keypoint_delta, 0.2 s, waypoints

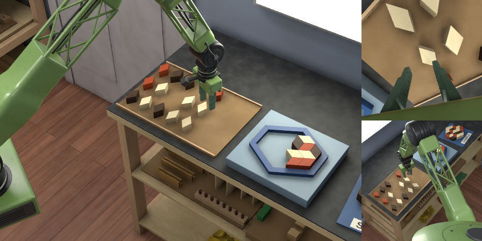R 39 1423 1511, 0 100 0, -53 0 85, 45. Base. Camera 1485, -3 70 71, 100 4 0

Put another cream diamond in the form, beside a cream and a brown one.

R485509511499500499501500500 B500500500
